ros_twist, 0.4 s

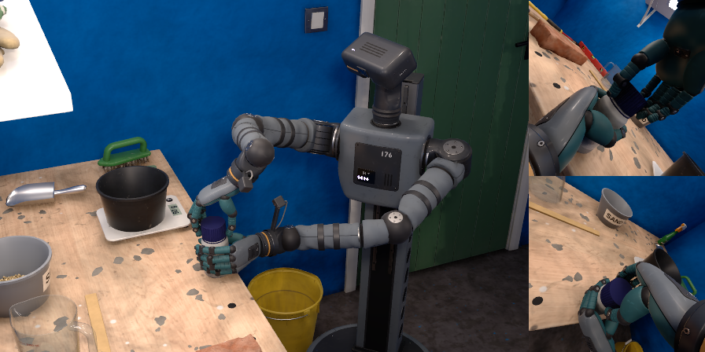R 553 -260 995, 0 0 -100, 29 -96 0, 52, tips 15 14 124, 21 82 126, 4 81 126, -12 76 121, -27 79 109. L 559 -292 950, 28 -96 1, -95 -28 -12, 21, tips 16 -26 122, 20 -69 123, 1 -55 124, -13 -59 120, -28 -70 109. Camera 1789 399 1868, -81 -35 -47, -39 92 0

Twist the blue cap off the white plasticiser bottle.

right_twist: {linear: {x: 0.000, y: 0.000, z: 0.000}, angular: {x: 0.00, y: 0.00, z: 0.00}}
right_gripper: {position: 0.032}
right_thumb: {thumb_x: 0.011, thumb_y: 0.102, thumb_z: -0.044}
right_index: {index_x: -0.002, index_y: -0.060, index_z: -0.018}
right_middle: {middle_x: 0.002, middle_y: -0.035, middle_z: -0.011}
right_ring: {ring_x: 0.000, ring_y: -0.005, ring_z: 0.000}
right_little: {little_x: 0.000, little_y: -0.003, little_z: 0.000}
left_twist: {linear: {x: 0.000, y: 0.000, z: 0.000}, angular: {x: 0.00, y: 0.00, z: 0.00}}
left_gripper: {position: 0.006}
left_thumb: {thumb_x: 0.000, thumb_y: 0.000, thumb_z: 0.000}
left_index: {index_x: 0.000, index_y: 0.000, index_z: 0.000}
left_middle: {middle_x: 0.000, middle_y: 0.000, middle_z: 0.000}
left_ring: {ring_x: 0.000, ring_y: 0.000, ring_z: 0.000}
left_little: {little_x: 0.000, little_y: 0.000, little_z: 0.000}
